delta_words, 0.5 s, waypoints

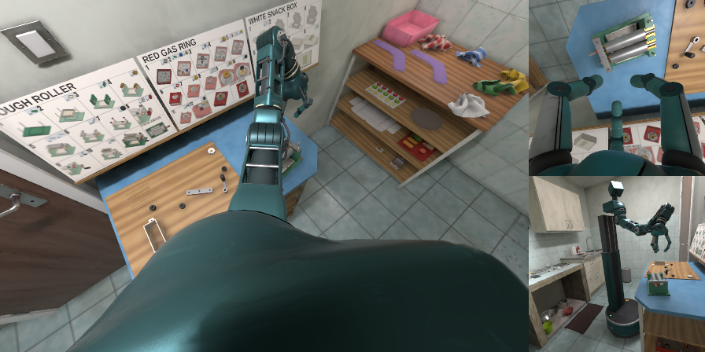R 84 517 538, -3 100 -1, -100 -2 5, 48, tips 0 -32 152, 28 16 153, -28 16 152. Base. Camera 812, 0 88 47, 100 0 0

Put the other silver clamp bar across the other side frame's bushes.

R left 127 down 76 near 65 ccw 34 close 1t500500500i500500499m500500500 B500500500
